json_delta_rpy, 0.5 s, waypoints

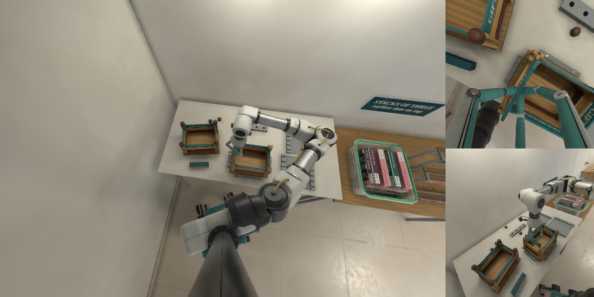R 364 -227 186, 1 2 -100, -47 -88 -3, 1, tips 0 -10 198, 4 4 198, -4 4 198. Base. Camera 33 -29 1133, 36 -13 -92, -34 -94 0

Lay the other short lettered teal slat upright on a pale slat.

{"arm": {"position": {"x": -0.7, "y": -0.6, "z": -14.7}, "rotation": {"roll": 0.0, "pitch": 0.1, "yaw": -0.5}, "grip": 0.07, "thumb": {"thumb_x": 0.0, "thumb_y": 15.6, "thumb_z": -5.6}, "index": {"index_x": -17.6, "index_y": -11.6, "index_z": -8.9}, "middle": {"middle_x": 17.0, "middle_y": -12.0, "middle_z": -8.0}}, "base": {"forward": 0.1, "left": 0.0, "turn_left": 0.0}}
